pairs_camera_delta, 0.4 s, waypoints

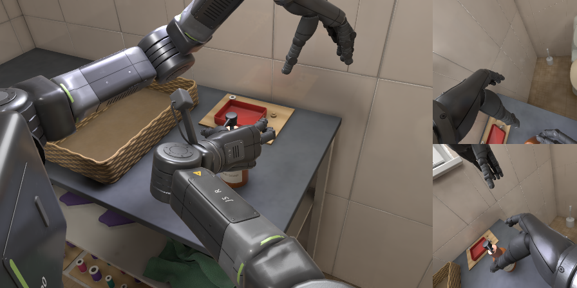R 37 -29 712, -4 -23 97, 99 -10 1, 96, tips 15 -12 123, 23 106 124, 6 106 125, -10 40 66, -21 39 60. L 184 -148 662, 6 78 62, -97 20 -15, 96, tips 15 12 123, 21 -106 124, 4 -106 125, -13 -107 122, -28 -104 102. Base. Camera 1472, -7 -78 -63

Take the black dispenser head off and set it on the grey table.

R: position x=-1 y=+6 z=+4 rotation rx=+0.4 ry=-0.1 rz=+0.0 thumb thumb_x=+0 thumb_y=+0 thumb_z=+0 index index_x=-1 index_y=+0 index_z=+0 middle middle_x=-1 middle_y=+0 middle_z=+0 ring ring_x=+0 ring_y=+0 ring_z=+1 little little_x=+0 little_y=+0 little_z=+1 | L: position x=-8 y=+2 z=+4 rotation rx=+0.0 ry=+1.1 rz=+1.0 thumb thumb_x=+0 thumb_y=-5 thumb_z=+1 index index_x=+0 index_y=+5 index_z=+1 middle middle_x=+0 middle_y=+6 middle_z=+0 ring ring_x=+0 ring_y=+6 ring_z=+0 little little_x=+0 little_y=+4 little_z=+2 | base forward=+0 left=+0 turn_left=+0.0
